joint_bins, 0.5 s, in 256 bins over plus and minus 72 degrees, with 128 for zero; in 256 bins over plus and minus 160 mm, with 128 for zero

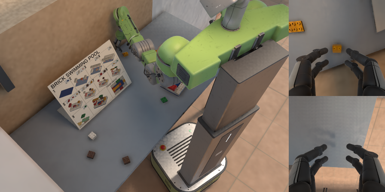R joints 38 -32 86 56 55 -142 85, 371 -423 71, 0 0 -100, 38 -92 0, 50, tips 19 -33 147, 18 33 147, -18 33 147, -18 -33 146. L joints -8 41 31 25 41 -120 -49, 661 111 66, -1 0 -100, 14 99 0, 45, tips 19 30 147, 18 -31 146, -18 -30 147, -18 30 147. Torso joints 641. Base. Camera -411 648 1249, 48 -31 -82, -54 -84 0

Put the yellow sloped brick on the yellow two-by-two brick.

128 128 128 128 128 128 128 100 128 128 128 128 128 128 128 128 128 128 128 128 129 130 126 127 127 130 128 91 128 128 128 128 128 128 128 128 128 128 128 128 128 128 128 128
